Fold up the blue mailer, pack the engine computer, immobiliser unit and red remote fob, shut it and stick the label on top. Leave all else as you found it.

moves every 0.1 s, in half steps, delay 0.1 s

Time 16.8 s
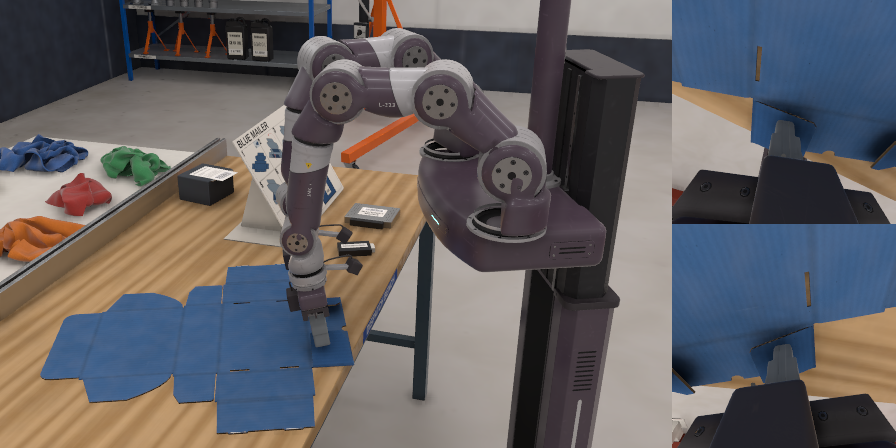C524 R488701598516599502490499599000e495577603 L492700557516599501490500599000e503577551

R501504498 L502504501
R501498498 L502496501
R501472498 L502470501
R500442500 L501440498
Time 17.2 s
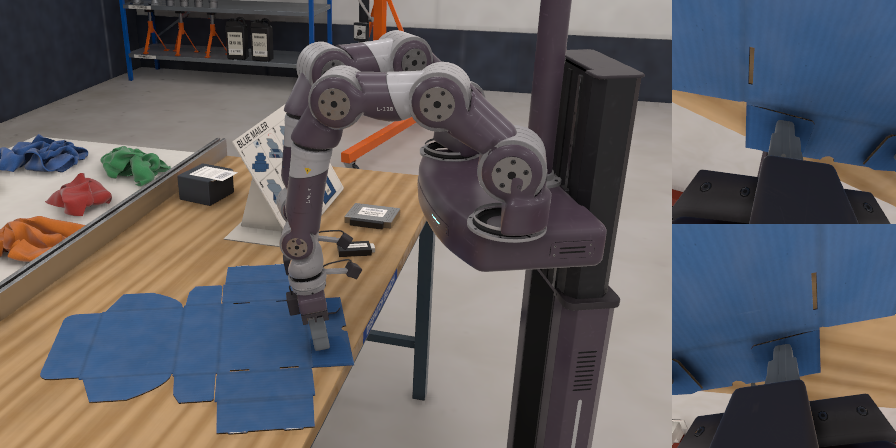C524 R488703597516599502490500599000e495578603 L492702558516599501490500599000e502578552

R491420515500500504500 L494420482501500505500
R477418530499500509500 L481418465498500511500
R446440535500500512500 L453442455497500512500
R418470532500500512500 L425470454498500511500
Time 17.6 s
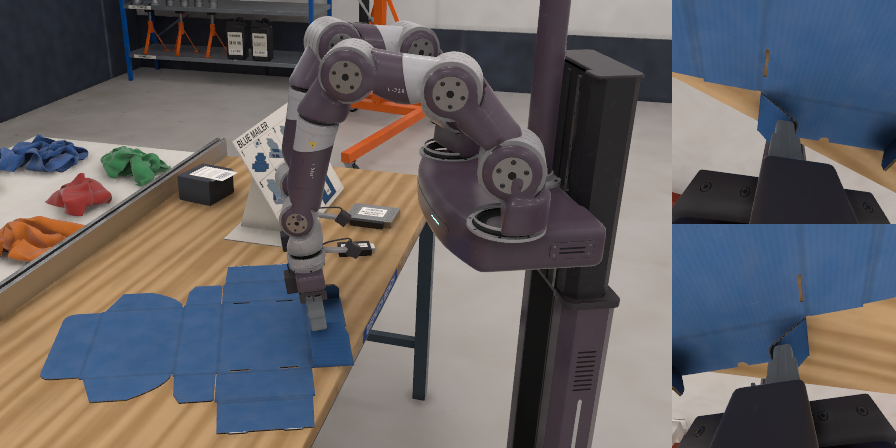C524 R485689600512599501490500599000e499565607 L490687554511599502490500599000e507565548

R400494530500500512500 L409494449498500511500
R398506534499500513500 L408504444497500512500
R405512545499500513500 L416512438499500513500
R411514554501500514500 L425516431498500515500
